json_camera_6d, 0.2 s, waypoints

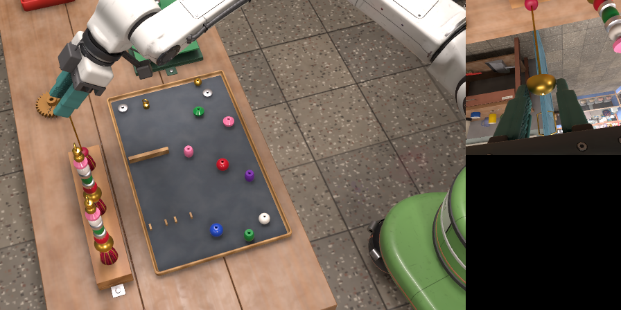R -297 -94 1102, -61 60 52, 31 78 -54, 33. Base. Camera 1095, 0 -56 -83
{"arm": {"position": [-0.297, -0.094, 1.102], "rotation": [0.733, 0.167, 0.660, 0.307, 0.784, -0.540], "gripper": 0.033}, "base": [0.000, 0.000, 0.000]}

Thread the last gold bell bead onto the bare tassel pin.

{"arm": {"position": [-0.297, -0.082, 1.120], "rotation": [0.732, 0.170, 0.659, 0.304, 0.786, -0.539], "gripper": 0.030}, "base": [0.000, 0.000, 0.000]}
